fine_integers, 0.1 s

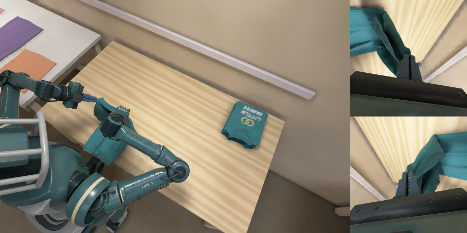R 398 -91 1025, 56 28 -78, -81 -1 -59, 3. L 393 89 1032, 54 -40 -74, 81 1 59, 3. Base. Camera 125 -480 1844, 42 20 -89, 49 -87 3
39786,-9120,102521,-18474,16673,-3164,307,39316,8934,103234,18109,15938,1913,288,0,0,0

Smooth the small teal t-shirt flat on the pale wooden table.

39802,-9113,102510,-18484,16682,-3150,165,39344,8937,103222,18113,15953,1898,28,0,0,0
